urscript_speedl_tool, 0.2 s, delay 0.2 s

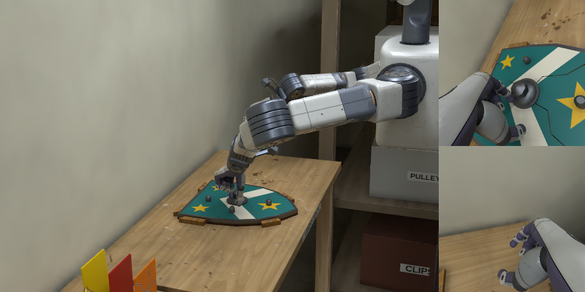R 88 642 1982, -41 87 -26, -54 0 84, 28, tips 15 17 124, 15 76 125, 7 44 74, -10 40 66, -21 39 60. L 21 742 1628, 0 100 0, 40 0 -92, 27, tips 15 -16 124, 15 -73 125, 6 -44 74, -9 -40 66, -22 -39 59. Camera 791, -1 33 94, 100 3 0

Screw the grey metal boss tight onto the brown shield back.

speedl(in_tool([0.001, 0.000, 0.000, 0.00, 0.00, 0.00]), a=5) # right
rq_move(180) # right
set_thumb([0.000, 0.000, 0.000]) # right
set_index([0.000, 0.000, 0.000]) # right
set_middle([0.000, 0.000, 0.000]) # right
set_ring([0.000, 0.000, 0.000]) # right
set_little([0.000, 0.000, 0.000]) # right
speedl(in_tool([0.075, -0.064, 0.005, 0.00, 0.00, -0.17]), a=5) # left
rq_move(177) # left
set_thumb([0.000, 0.000, 0.000]) # left
set_index([0.000, 0.000, 0.000]) # left
set_middle([0.000, 0.000, 0.000]) # left
set_ring([0.000, 0.000, 0.000]) # left
set_little([0.000, 0.000, 0.000]) # left
